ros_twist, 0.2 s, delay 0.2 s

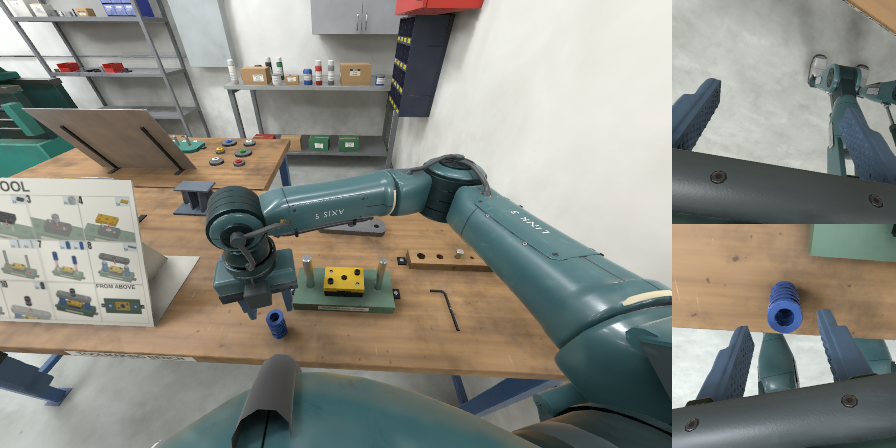R 336 52 96, 0 0 -100, 3 -100 0, 52. L 272 389 134, 0 0 -100, 0 -100 0, 97. Base. Head -13 41. Camera 111 -18 475, 73 -16 -66, -22 -98 0

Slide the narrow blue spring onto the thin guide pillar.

right_twist: {linear: {x: -0.005, y: -0.002, z: -0.087}, angular: {x: 0.00, y: 0.00, z: 0.00}}
right_gripper: {position: 0.052}
left_twist: {linear: {x: 0.000, y: 0.000, z: 0.000}, angular: {x: 0.00, y: 0.00, z: 0.00}}
left_gripper: {position: 0.097}
cmd_vel: {linear: {x: 0.000, y: 0.000}, angular: {z: 0.00}}
head: {pan: 0.00, tilt: 0.00}
